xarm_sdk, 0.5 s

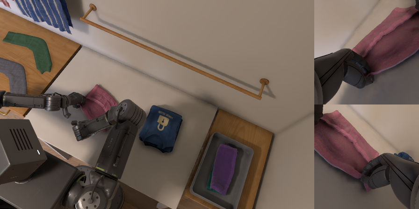R 387 11 819, 4 -1 -100, 97 -24 5, 0, tips 15 37 102, 20 50 105, 3 48 104, -11 45 102, -23 46 92. L 439 180 812, 6 -2 -100, -96 27 -6, 14, tips 13 -26 104, 17 -52 104, 4 -54 104, -10 -55 102, -23 -56 92. Base. Camera 94 -347 1999, 41 12 -90, 44 -90 8
right.set_servo_cartesian([386.6, 10.9, 818.8, 177.4, 0.2, 76.2])
right.set_gripper_position(0)
right.move_thumb(14.6, 37.3, 102.3)
right.move_index(20.1, 50.2, 105.0)
right.move_middle(3.1, 48.0, 104.0)
right.move_ring(-10.9, 44.7, 102.2)
right.move_little(-22.9, 45.6, 91.7)
left.set_servo_cartesian([438.5, 180.4, 812.5, -176.5, -0.1, -105.8])
left.set_gripper_position(150)
left.move_thumb(12.7, -26.4, 103.6)
left.move_index(17.3, -52.3, 104.2)
left.move_middle(3.8, -54.0, 104.0)
left.move_ring(-10.5, -54.7, 102.3)
left.move_little(-23.3, -56.5, 92.0)
base.move(0.0, 0.0, 0.0)

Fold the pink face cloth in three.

right.set_servo_cartesian([387.0, 10.9, 818.6, 177.4, 0.2, 76.2])
right.set_gripper_position(3)
right.move_thumb(16.7, 61.2, 88.3)
right.move_index(17.0, 33.4, 97.8)
right.move_middle(3.6, 41.5, 101.1)
right.move_little(-22.8, 45.6, 91.7)
left.set_servo_cartesian([442.4, 179.4, 809.3, -176.7, -0.1, -105.8])
left.set_gripper_position(0)
left.move_thumb(16.7, -55.1, 90.5)
left.move_index(16.5, -36.4, 99.0)
left.move_middle(3.8, -45.4, 101.6)
left.move_ring(-10.5, -47.7, 102.2)
left.move_little(-23.4, -50.7, 92.0)
base.move(0.0, -0.1, 0.0)
